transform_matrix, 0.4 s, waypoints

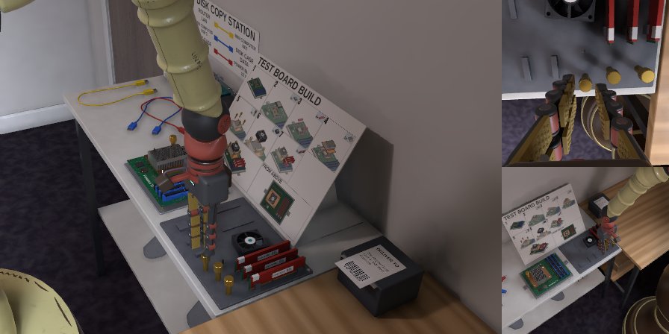R 505 181 73, -1 0 -100, -9 -100 0, 24. Camera 42 -562 830, 51 67 -55, 81 -58 4
matrix: 0.996 -0.090 -0.005 0.505 -0.090 -0.996 -0.003 0.181 -0.005 0.004 -1.000 0.073; gripper: 0.024

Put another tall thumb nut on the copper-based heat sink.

matrix: 0.996 -0.090 -0.005 0.506 -0.090 -0.996 -0.003 0.181 -0.005 0.003 -1.000 0.053
